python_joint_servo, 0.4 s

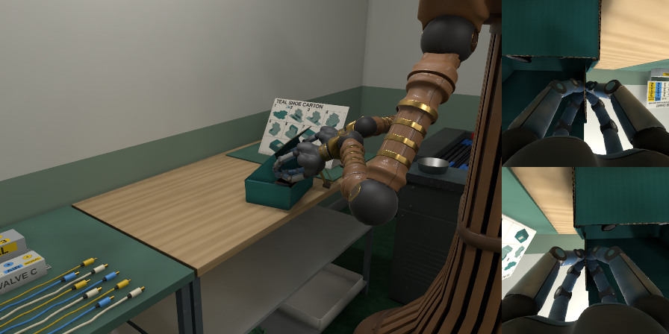R joints 73 43 -132 131 -29 -79 32, 585 -116 141, 88 0 -47, 34 69 64, 1, tips 0 -11 178, 12 0 177, 1 10 178, -10 -1 177. L joints 75 43 -133 132 -30 -79 31, 583 124 142, 88 2 -47, -35 68 -64, 4, tips 0 12 179, 13 -1 179, 1 -12 178, -12 2 177. Torso joints 461. Base. Camera 34 1404 642, 43 -84 -33, -89 -46 -1
right.servo_j([1.267, 0.756, -2.308, 2.294, -0.502, -1.386, 0.554])
right.gripper.move(0.001)
right.move_thumb(0.000, -0.011, 0.178)
right.move_index(0.012, 0.000, 0.177)
right.move_middle(0.001, 0.010, 0.178)
right.move_ring(-0.010, -0.001, 0.177)
left.servo_j([1.313, 0.743, -2.326, 2.302, -0.515, -1.375, 0.537])
left.gripper.move(0.004)
left.move_thumb(0.000, 0.012, 0.179)
left.move_index(0.013, -0.001, 0.179)
left.move_middle(0.001, -0.012, 0.178)
left.move_ring(-0.012, 0.002, 0.177)
torso.move(0.461)
base.move(0.000, 0.000, 0.000)

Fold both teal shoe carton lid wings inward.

right.servo_j([1.266, 0.755, -2.299, 2.294, -0.478, -1.389, 0.545])
right.gripper.move(0.000)
right.move_thumb(0.001, 0.013, 0.160)
right.move_index(-0.017, -0.006, 0.156)
right.move_middle(-0.009, -0.024, 0.152)
right.move_ring(0.020, 0.002, 0.154)
left.servo_j([1.312, 0.741, -2.321, 2.303, -0.506, -1.377, 0.532])
left.gripper.move(0.017)
left.move_thumb(0.000, 0.021, 0.178)
left.move_index(0.021, -0.001, 0.178)
left.move_middle(0.001, -0.020, 0.178)
left.move_ring(-0.021, 0.000, 0.177)
